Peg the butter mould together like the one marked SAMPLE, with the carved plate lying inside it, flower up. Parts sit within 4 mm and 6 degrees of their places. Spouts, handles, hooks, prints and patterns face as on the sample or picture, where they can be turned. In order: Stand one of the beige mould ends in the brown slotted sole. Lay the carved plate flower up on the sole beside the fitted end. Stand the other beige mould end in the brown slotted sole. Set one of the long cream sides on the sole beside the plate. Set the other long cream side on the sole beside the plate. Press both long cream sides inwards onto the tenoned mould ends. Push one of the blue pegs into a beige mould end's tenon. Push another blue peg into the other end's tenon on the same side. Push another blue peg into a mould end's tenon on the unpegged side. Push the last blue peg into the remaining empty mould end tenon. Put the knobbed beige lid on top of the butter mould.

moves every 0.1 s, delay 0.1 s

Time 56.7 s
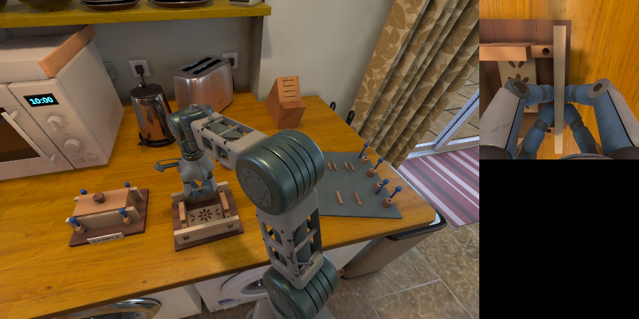C545 R466640349500600501547500588019t500481657i519500657m500519657r480500656e512558295 E521545

Rt500487500i512500500m500513500r487500500
Rt500486500i514500500m500514500r485500500
Rt500491501i510500501m500510501r491500501
Rt500498501i503500501m500503501r498500501
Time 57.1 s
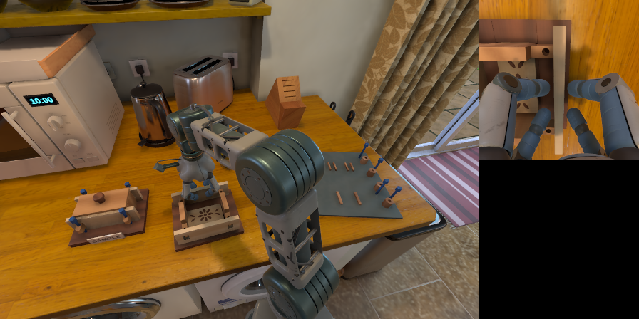C545 R466640349500600500547500588044t500468657i531500657m500531657r468500656e512558295 E521545

hold
Ri499500500m500499500
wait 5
R500498500
R500493500
R500487500
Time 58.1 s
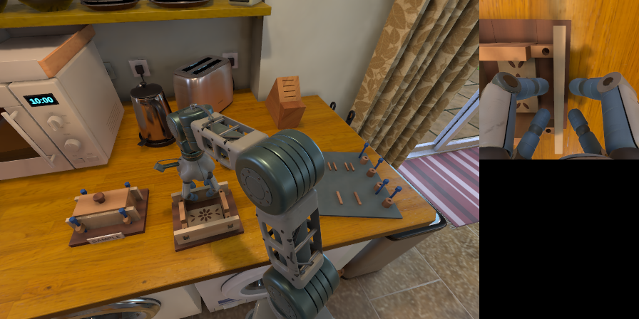C545 R466640349500600500547500588045t500468658i532500657m500532657r468500657e512558295 E521545

R501483500
R500483500
R500490500
hold
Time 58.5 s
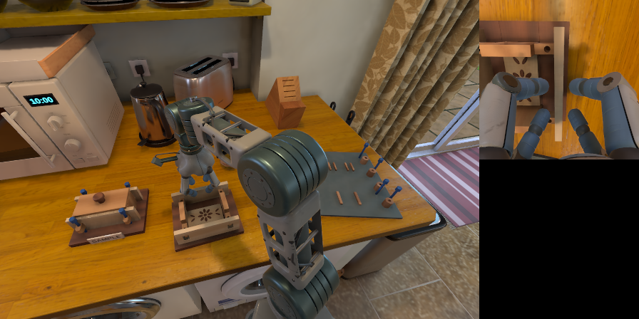C545 R466633349500600501547500588045t500468658i532500657m500532657r468500657e513557294 E521545

hold
R501498498499497500500t500495500i506500500m500506500r494500500
R502496495500494500500t500483500i518500500m500518500r482500500
R503495492500490500500t500472500i529500500m500529500r471500500
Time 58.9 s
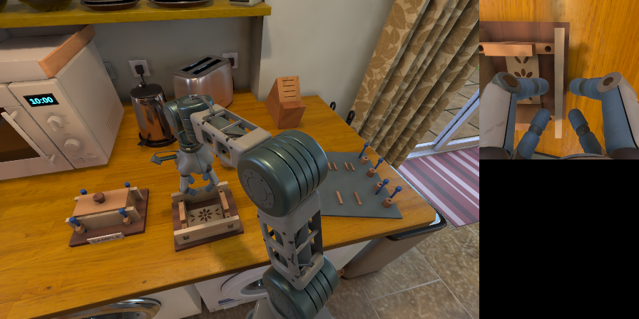C545 R466633349500600500546500589047t500467658i533500657m500533657r468500657e513557294 E521545

R503496489500486500500t500464500i536500500m500536500r464500500
R504498488500484500500t500462500i539500500m500539500r461500500
R504499487500482500500t500472499i533500499m500533499r467500499
R504499487500481500500t500483499
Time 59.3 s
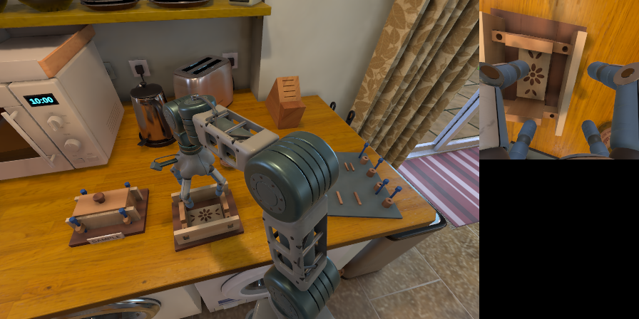C545 R468631345500600500529500596121t500428659i569500659m500569658r431500659e516556291 E521545

R504500487500482500500t500492499
R504501488499482499500
R504501488499482499500
R503503487500482500500m500501500r499500500
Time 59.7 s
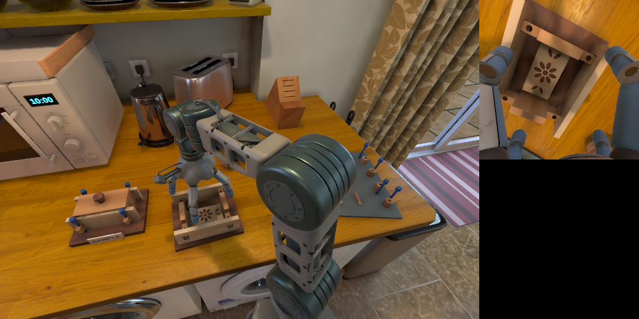C545 R469631340500600500502500600160t500410657i589500657m500589657r411500657e519555288 E521545

R503504487500482500500
R504507488500485500500
R503512491500489500500
R502521495
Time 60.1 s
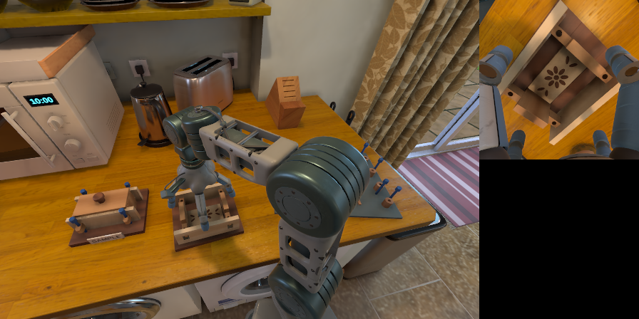C545 R471633334500600500477500597160t500410657i590500657m500590657r410500657e523554286 E521545

R500527498
R500526500
R500519500
R501510500
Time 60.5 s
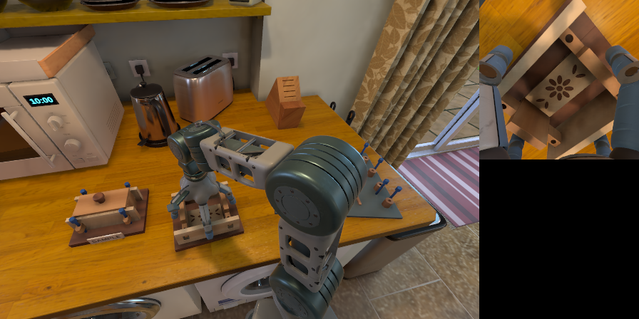C545 R471643333500600500472500596160t500410657i590500657m500590657r410500657e522554287 E521545

hold
hold
hold
Rt500512501m500494501
Rt500521504m500485504
